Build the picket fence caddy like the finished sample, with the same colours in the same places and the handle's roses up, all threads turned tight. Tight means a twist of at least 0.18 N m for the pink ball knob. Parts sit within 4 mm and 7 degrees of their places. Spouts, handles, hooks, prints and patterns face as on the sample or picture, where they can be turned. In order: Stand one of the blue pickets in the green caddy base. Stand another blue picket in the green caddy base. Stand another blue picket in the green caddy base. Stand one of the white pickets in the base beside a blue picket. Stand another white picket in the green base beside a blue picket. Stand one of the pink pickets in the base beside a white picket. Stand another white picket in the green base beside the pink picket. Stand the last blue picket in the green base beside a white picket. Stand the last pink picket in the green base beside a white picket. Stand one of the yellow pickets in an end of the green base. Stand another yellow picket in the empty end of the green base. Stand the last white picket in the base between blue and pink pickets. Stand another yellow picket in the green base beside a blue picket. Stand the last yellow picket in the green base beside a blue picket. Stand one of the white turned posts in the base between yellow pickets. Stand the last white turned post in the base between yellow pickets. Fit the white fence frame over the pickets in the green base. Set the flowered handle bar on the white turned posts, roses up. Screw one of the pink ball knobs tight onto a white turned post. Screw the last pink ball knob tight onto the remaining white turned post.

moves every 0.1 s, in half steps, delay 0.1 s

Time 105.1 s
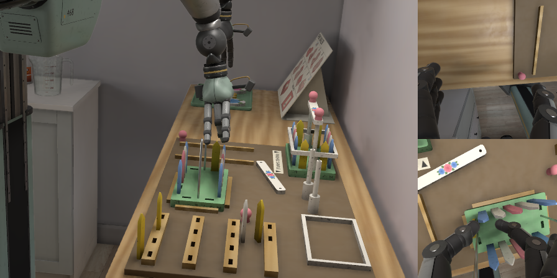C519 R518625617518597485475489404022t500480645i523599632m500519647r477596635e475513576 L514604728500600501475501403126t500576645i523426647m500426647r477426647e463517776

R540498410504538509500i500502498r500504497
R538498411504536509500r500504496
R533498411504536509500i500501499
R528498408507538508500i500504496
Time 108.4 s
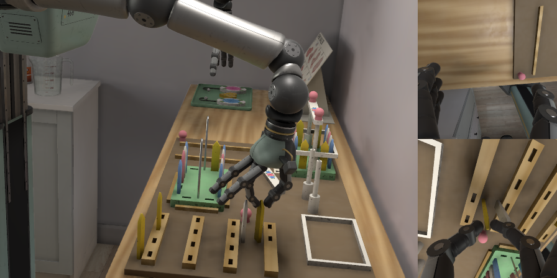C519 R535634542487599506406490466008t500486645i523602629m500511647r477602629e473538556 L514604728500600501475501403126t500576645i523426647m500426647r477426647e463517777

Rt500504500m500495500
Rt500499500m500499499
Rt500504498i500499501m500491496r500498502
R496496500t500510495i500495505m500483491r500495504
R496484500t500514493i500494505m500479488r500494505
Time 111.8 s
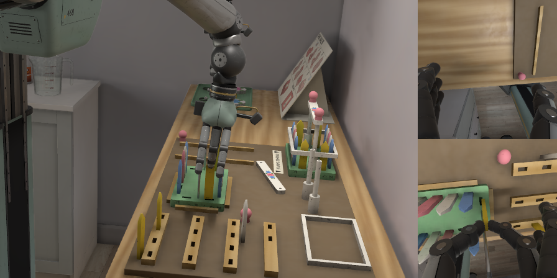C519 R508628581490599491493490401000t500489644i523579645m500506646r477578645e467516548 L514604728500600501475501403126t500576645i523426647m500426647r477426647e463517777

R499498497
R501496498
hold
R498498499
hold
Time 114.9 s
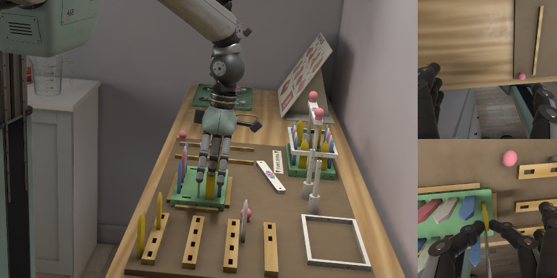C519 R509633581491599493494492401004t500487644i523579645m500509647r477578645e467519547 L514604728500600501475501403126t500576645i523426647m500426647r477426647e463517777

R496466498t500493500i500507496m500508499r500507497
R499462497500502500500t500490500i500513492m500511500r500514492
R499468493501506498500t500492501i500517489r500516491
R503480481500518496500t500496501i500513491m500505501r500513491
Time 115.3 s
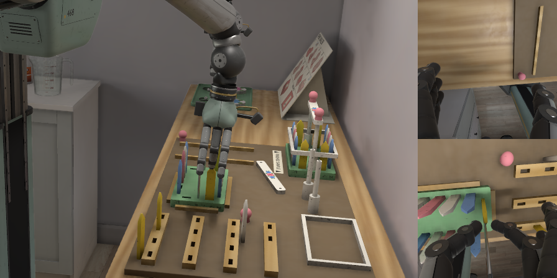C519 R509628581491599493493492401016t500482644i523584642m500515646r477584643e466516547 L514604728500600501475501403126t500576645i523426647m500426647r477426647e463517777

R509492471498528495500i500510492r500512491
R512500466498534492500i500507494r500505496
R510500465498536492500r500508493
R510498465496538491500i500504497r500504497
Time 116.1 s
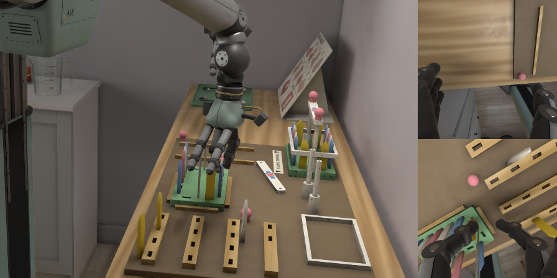C519 R515625568498600491449491415025t500478645i523603629m500520647r477601630e462517539 L514604728500600501475501403126t500576645i523426647m500426647r477426647e463517777

R511500463494536494500
R510498465492538493500e504504505
R512498466492538493500e507502508
R514498467492536493500
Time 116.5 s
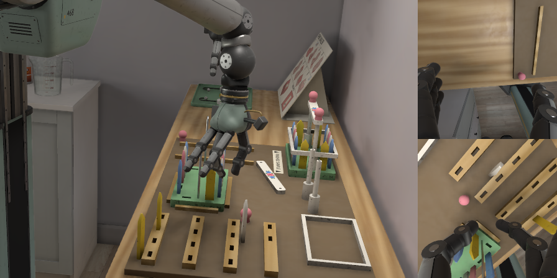C519 R518625561499599487427491433025t500478645i523602630m500520647r477603629e461519538 L514604728500600501475501403126t500576645i523426647m500426647r477426647e463517777

R514498467491536495500i500500499
R512498466491536495500
R512500466493536496500i500501499
R512500466492538498500i500504496
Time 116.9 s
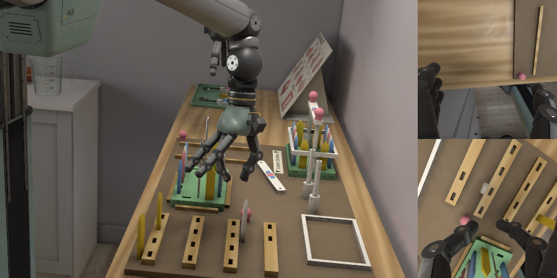C519 R522625554499598481411490456025t500478645i523600631m500520647r477603629e463520540 L514604728500600501475501403126t500576645i523426647m500426647r477426647e463517777

R512498466492538498500i500504496
R514498467492536498500
R512500466491534500500i500502498
R507508474493526501500
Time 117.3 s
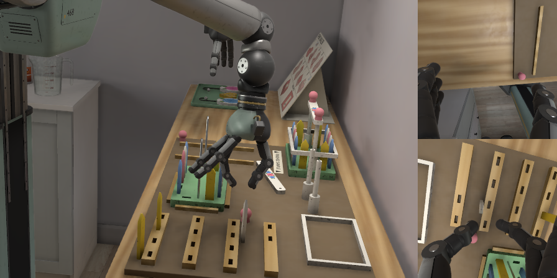C519 R525625546494597477402490483025t500478645i523600632m500520647r477603629e466523543 L514604728500600501475501403126t500576645i523426647m500426647r477426647e463517777

R504516484494518499500
R500512491
hold
hold
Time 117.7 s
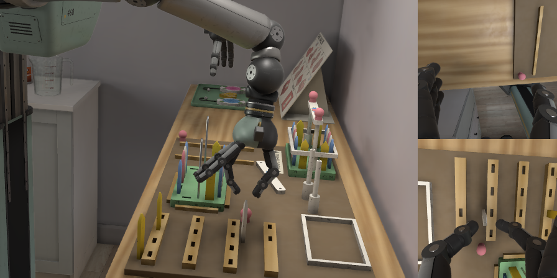C519 R527628542490596474401489498025t500478645i523599632m500520647r477603629e469527547 L515604728500600501475501403126t500576645i523426647m500426647r477426647e463517777

hold
R496510500500502500500t500504500m500496500
R497522501500504500500t500506500m500495500
R497528501500504500500m500495500
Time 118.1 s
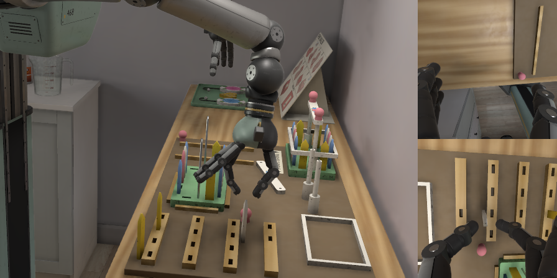C519 R527629542490596474401490498024t500478645i523599632m500519647r477603629e469528547 L514604728500600501475501403126t500576645i523426647m500426647r477426647e463517777

R498526499t500506500m500495500
R496520498t500506500m500495500
R496510498t500506500m500495500
R496502498t500506500m500495500
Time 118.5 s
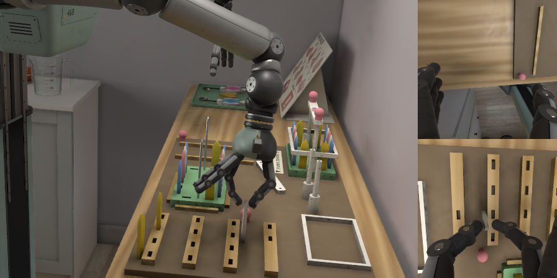C519 R527634542490596474401489500011t500485645i523599632m500513647r477603629e470531549 L514604728500600501475501403126t500576645i523426647m500426647r477426647e463517777

Rt500506500m500495500
Rt500503500m500497500
Rt500505497i500502498m500491496r500498501
Rt500510494i500499500m500483491r500494505
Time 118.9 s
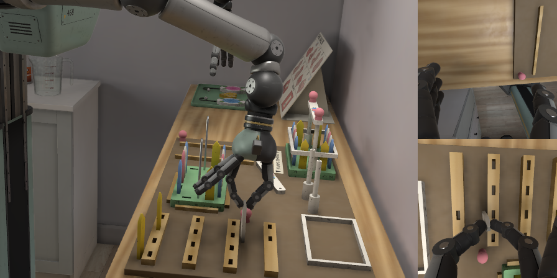C519 R527635542490596474401489500003t500489646i523599632m500511648r477603629e470532549 L514604728500600501475501403126t500576645i523426647m500426647r477426647e463517777

R496500498t500514492i500496503m500477487r500494505
Ri500495504r500494505
Rt500514493i500496503m500479489r500494505
R496486498i500497502r500493505
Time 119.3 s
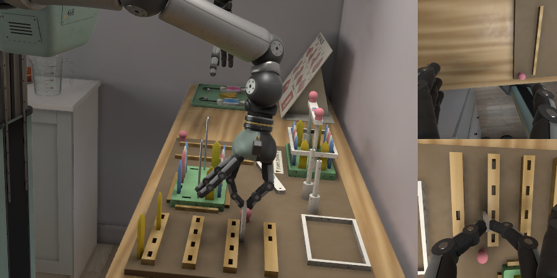C519 R527635542490596474401489500000t500490644i523593637m500509646r477597634e470532549 L514604728500600501475501403126t500576645i523426647m500426647r477426647e463517777

R497466501r500493504
R497436501r500493504
R497412505i500501499r500493504e494438506
R498402524500502500500r500493504e497426521
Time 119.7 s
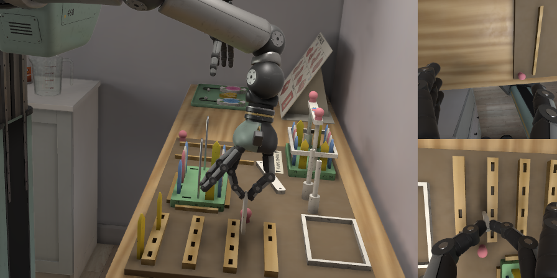C519 R527628543490596474401489500000t500490644i523587641m500509646r477588639e469527548 L515604728500600501475501403126t500576645i523426647m500426647r477426647e463517777

R499406547r500493504e504430539
R500424571500504500500i500503498r500493503e508440552
R498442586e511450559
R492468594502504501500e513466560
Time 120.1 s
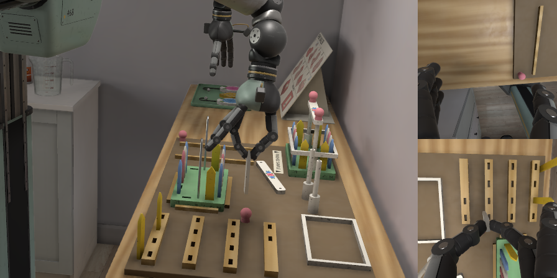C519 R527609552490596474401490501000t500490644i523585643m500509646r477581644e468511554 L514604728500600501475501403126t500576645i523426647m500426647r477426647e463518777

R484486596502504501500e514476558
R473498590500504500500e508484543
R463498584500504500500e503480536
R449498577502504501500e498480524
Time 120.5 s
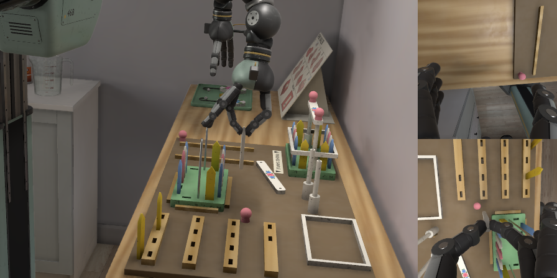C519 R524605572489596474401489504000t500490644i523585642m500509646r477577645e470505564 L515604728500600501475501403126t500576645i523426647m500426647r477426647e463517777

R436502570502504501500
R425512561502504501500
R422524551500504500500e497490501
R422544542e502498505
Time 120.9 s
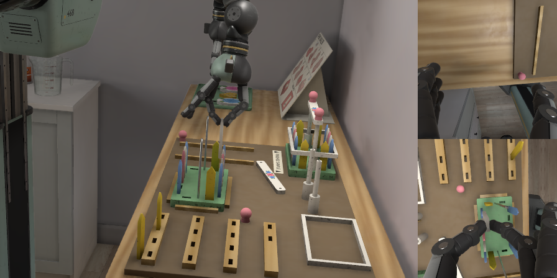C519 R511606588488596474401489507000t500490644i523585642m500509646r477577645e469501565 L514604728500600501475501403126t500576645i523426647m500426647r477426647e463517777

R425562536502502501500e511522501
R433576527502504501500
R443578521e521556495
R464562512e518552496
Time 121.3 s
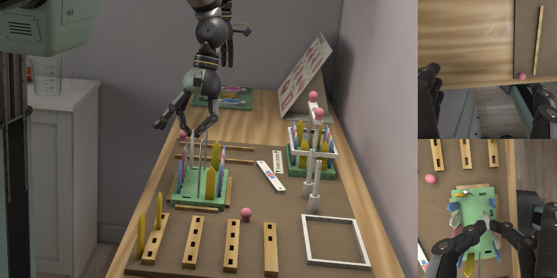C519 R496618596487596475401489510000t500490644i523586642m500509646r477578645e470505565 L514604728500600501475501403126t500576645i523426647m500426647r477426647e463517776

R485538503
R496518500
hold
hold
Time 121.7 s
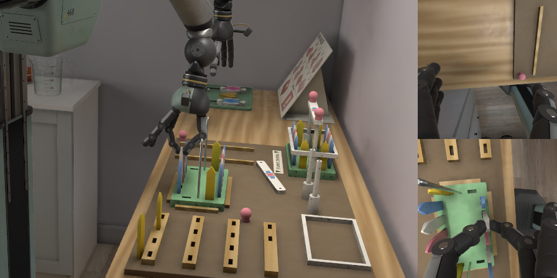C519 R491628598487596475401489510000t500490644i523586642m500509646r477578645e473512565 L514604728500600501475501403126t500576645i523426647m500426647r477426647e463517776

hold
R497500496
R498504495
R499506497
R498506499
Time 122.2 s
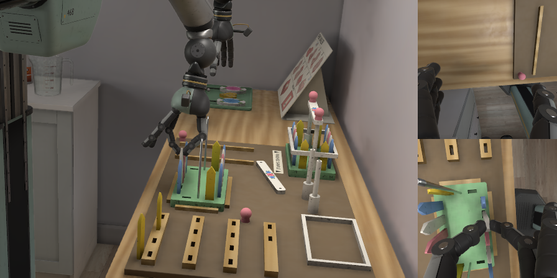C519 R491629597487596475401489510000t500490644i523586642m500509646r477578645e473513565 L514604728500600501475501403126t500576645i523426647m500426647r477426647e463517776

R498506499
R496506498
R496506498
R498506499
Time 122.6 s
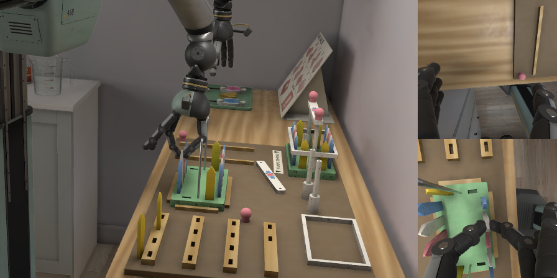C519 R491630597487596475401489510000t500490644i523586642m500509646r477578645e473514565 L514604728500600501475501403126t500576645i523426647m500426647r477426647e463517776

R500506500500500500500
R498504499
R498504499
R498506499
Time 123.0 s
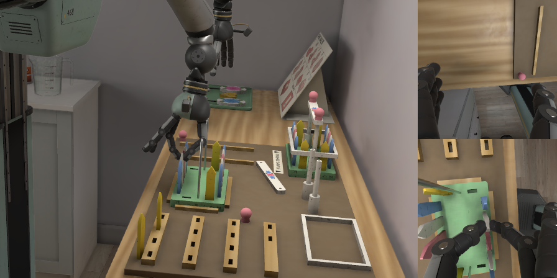C519 R491632598487596475401489510000t500490644i523586642m500509646r477578645e474515566 L514604728500600501475501403126t500576645i523426647m500426647r477426647e463517776

R498506499
R496506498
R496504498
hold
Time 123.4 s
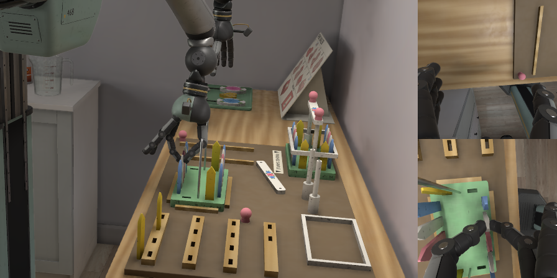C519 R492633598487596475401489510000t500490644i523586642m500509646r477578645e474516566 L514604728500600501475501403126t500576645i523426647m500426647r477426647e463517776

hold
Rt500507497i500501499m500489495
R496500498t500499500i500501500m500499500
Rm500501500
Rt500499500
Rt500499500
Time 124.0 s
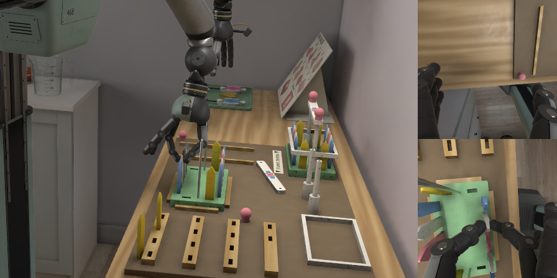C519 R491633598487596475401489510004t500489644i523586642m500511647r477578645e474516566 L514604728500600501475501403126t500576645i523426647m500426647r477426647e463517776

R496496498t500499500m500501500r500502499
R498484499t500495500m500504500r500503499
R498468499t500490500i500509494m500509500r500512494
R497442496i500511492m500509500r500514492
R495420488m500506500r500514492
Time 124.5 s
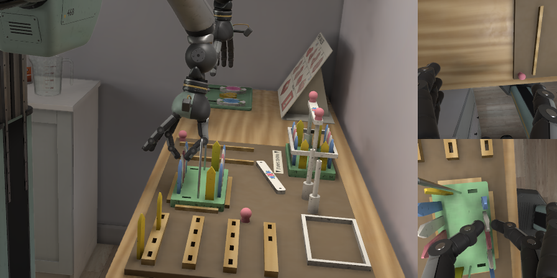C519 R492630598487596475401489510012t500485645i523588641m500514646r477582643e473514565 L514604728500600501475501403126t500576645i523426647m500426647r477426647e463517776

R491420463i500505496r500512492
R485438437i500504496r500510493
R482466412r500507494e459468438
R479490402i500504497e460482437
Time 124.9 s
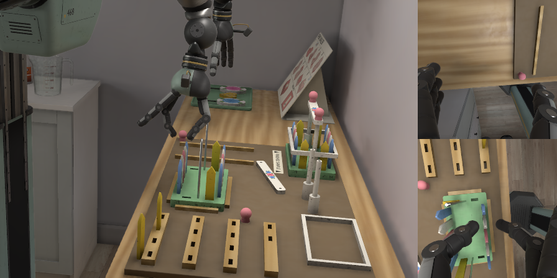C519 R490615590487596475401489510024t500478645i523595635m500520647r477598633e467504557 L514604728500600500475500403126t500576645i523426647m500426647r477426647e463517776

R478498399i500505496
R479502402i500504497r500504496
R479512402i500504497r500504496
R480526404i500504496
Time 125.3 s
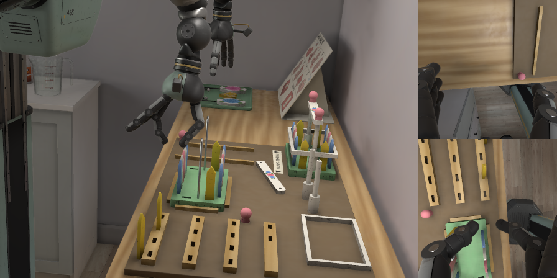C519 R486614569487596475401489510024t500478645i523598633m500520647r477599633e457501542 L514604727500600501475501403126t500576645i523426647m500426647r477426647e463517776

R480544411498500499500
R482558421i500504496
R486552442i500503498e485548462
R491536463
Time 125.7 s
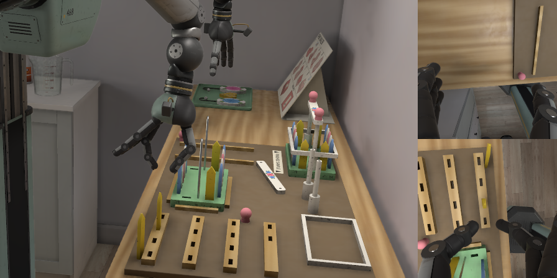C519 R483623551487596475401489510024t500478645i523599633m500520647r477599633e450507530 L514604728500600501475501403126t500576645i523426647m500426647r477426647e463517777

R494518481i500504496
Ri500502498
hold
hold
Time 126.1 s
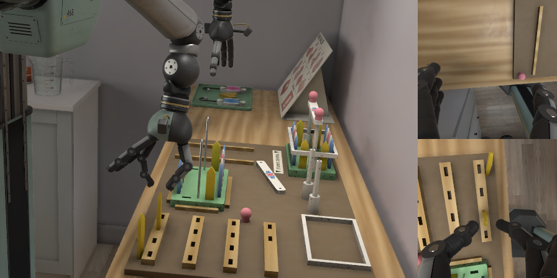C519 R482628546487596475401489510024t500478645i523602629m500520647r477599633e448512526 L514604727500600501475501403126t500576645i523426647m500426647r477426647e463517777

hold
hold
R496510498t500503500m500497500
R496520498t500504500m500495500
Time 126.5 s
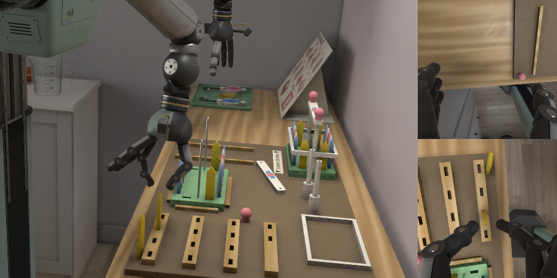C519 R482628546487596475401490510024t500478645i523602629m500520647r477599633e449512527 L514604728500600501475501403126t500576645i523426647m500426647r477426647e463517777

R496528498t500504500e506530494
R496526498t500504500m500495500e503536490
R496520498t500504500m500495500e502530492
R498512499t500504500m500495500
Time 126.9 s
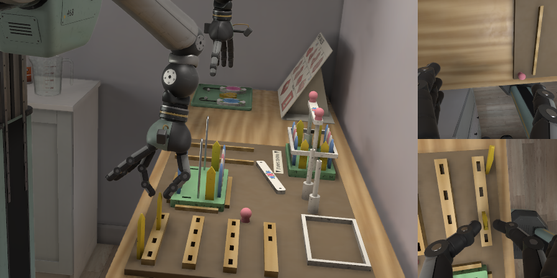C519 R482633546487596475401489510014t500483645i523602629m500515647r477599633e449517525 L514604728500600501475501403126t500576645i523426647m500426647r477426647e463517777

Rt500504500m500495500
R497500501t500504500m500495500
Rt500504500m500495500
Rt500504500m500495500
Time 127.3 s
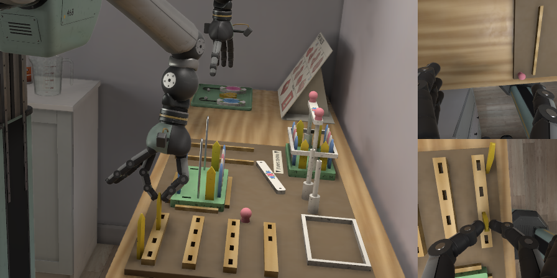C519 R482635546487596475401490510005t500487645i523602629m500509647r477599633e450519525 L514604728500600501475501403126t500576645i523426647m500426647r477426647e463517777

Rt500502499m500495498r500504497
Rt500507496i500496504m500487493r500501499
Rt500512494i500494505m500480489r500498502
R498498499t500514493i500494505m500479488r500494505
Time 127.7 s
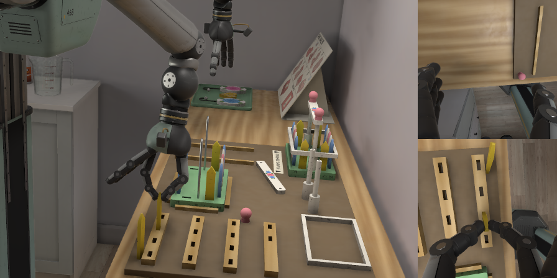C519 R482635546487596475401490510002t500488644i523601630m500507646r477600632e450519525 L514604728500600501475501403126t500576645i523426647m500426647r477426647e463517777

R498484499t500514494i500494505m500480489r500494505
R498468499i500494505r500494505
R496456500i500493505r500494504
R496454503500504500500r500495503
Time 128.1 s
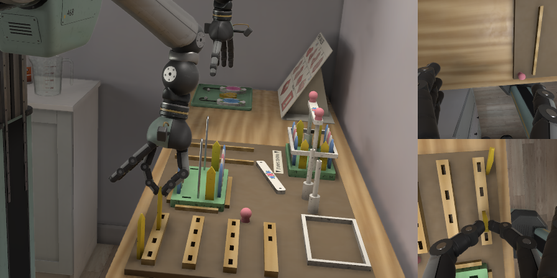C519 R482630546488596475401490510001t500488644i523594637m500507646r477593637e449517525 L514604728500600501475501403126t500576645i523426647m500426647r477426647e463517777

R501470510502514501500e503476511
R506488517500522500500i500496503r500495503e518486521
R510498524500530500500i500495503r500493504e524500522
R511500529500536500500
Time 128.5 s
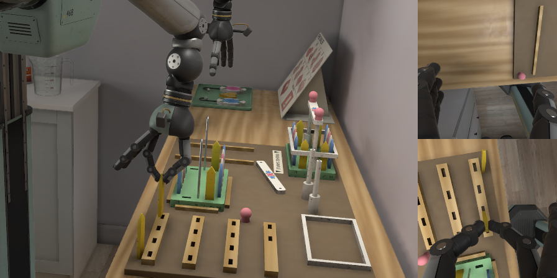C519 R483625548485596477403490522001t500488644i523589640m500507646r477588640e448512526 L514604728500600501475501403126t500576645i523426647m500426647r477426647e463517777

R510500528500538500500i500499500
R510498528500538500500i500499500r500497502
R510498528501538498500i500498501r500497501
R510500528501536498500i500496502r500498501
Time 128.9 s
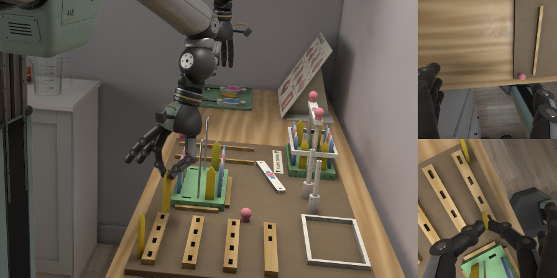C519 R485625555478596482413490548001t500488644i523585642m500507646r477582644e453515530 L514604728500600501475501403126t500576645i523426647m500426647r477426647e463517777

R509500530500536500500
R509500530500536500500i500497501r500498501
R510500528500538500500
R510500528500538500500i500497501r500499500
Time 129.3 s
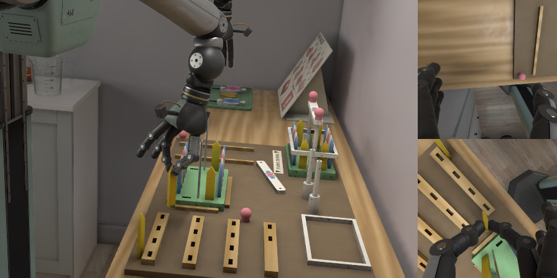C519 R488625562474596488429490570000t500488644i523581644m500507646r477580645e456517532 L514604728500600501475501403126t500576645i523426647m500426647r477426647e463517777

R510498528501536498500e513504514
R508498527501536498500i500498501r500499500e509496512
R510498528501538498500
R510500528500538500500
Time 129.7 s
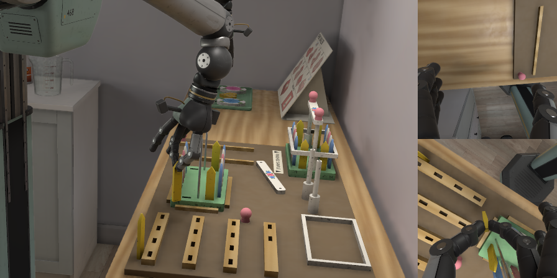C519 R490625568472596496452490587000t500488644i523578645m500507646r477578645e458518534 L514604728500600501475501403126t500576645i523426647m500426647r477426647e463517777

R510500528500536500500
R510498528500536500500
R508500527503538499500
R508498527501538498500
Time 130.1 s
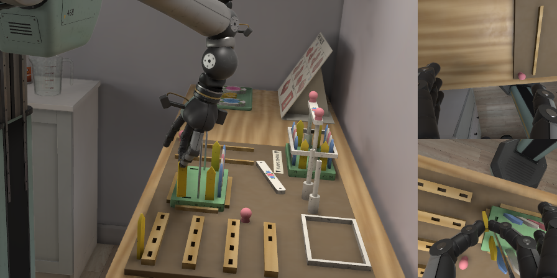C519 R493625575472596503478490597000t500488644i523578645m500507646r477578645e459521535 L514604728500600501475501403126t500576645i523426647m500426647r477426647e463517777

R508498527500538500500
R509500525500534500500e507502508
R507510520500526500500e507498508
R502516513501516498500e508502511
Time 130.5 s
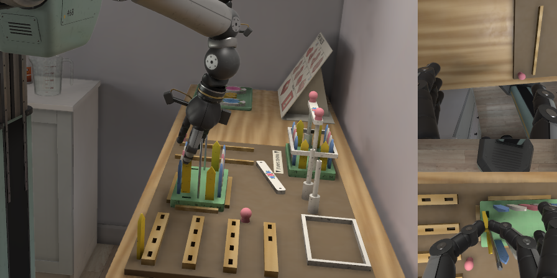C519 R495626581474596510505490599000t500488644i523578645m500507646r477578645e460524534 L514604728500600501475501403126t500576645i523426647m500426647r477426647e463517777

R500512504501508498500
hold
hold
hold
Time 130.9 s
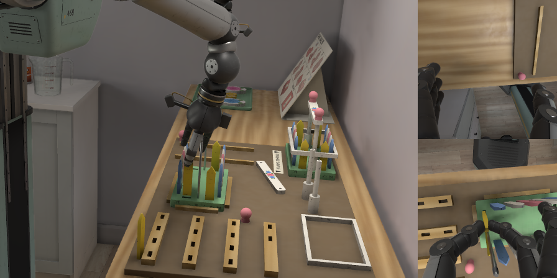C519 R496628582475596512510490599000t500488644i523578645m500507646r477578645e460524535 L514604728500600501475501403126t500576645i523426647m500426647r477426647e463517777

R497500501500500500500
R497502501500502500500
R496504503
R497506501
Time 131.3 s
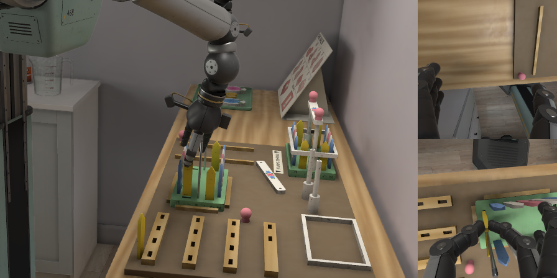C519 R496628582475596512511490599000t500488644i523578645m500507646r477578645e460524535 L514604728500600501475501403126t500576645i523426647m500426647r477426647e463517777

R496506500
R496506498
R496506498
R498508499
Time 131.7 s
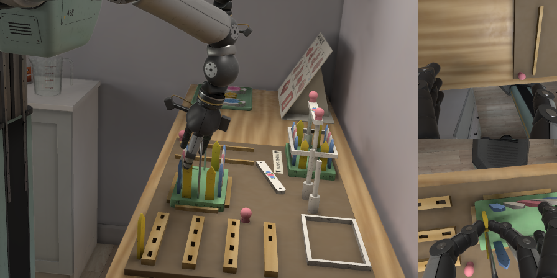C519 R496630583475596512511490599000t500488644i523578645m500507646r477578645e460525535 L514604728500600501475501403126t500576645i523426647m500426647r477426647e463517777

R498506499
R498506499502500501500
R498506499
R496506498
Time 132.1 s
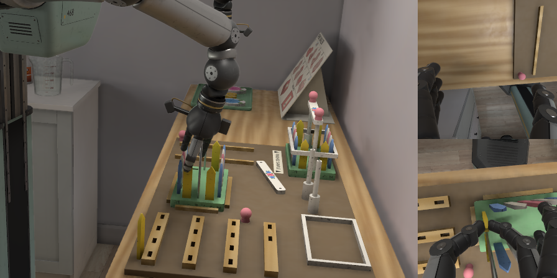C519 R496632583474596513511490599000t500488644i523578645m500507646r477578645e461526535 L514604728500600501475501403126t500576645i523426647m500426647r477426647e463517777

R496504498
R496504498
R498504499
R498504499
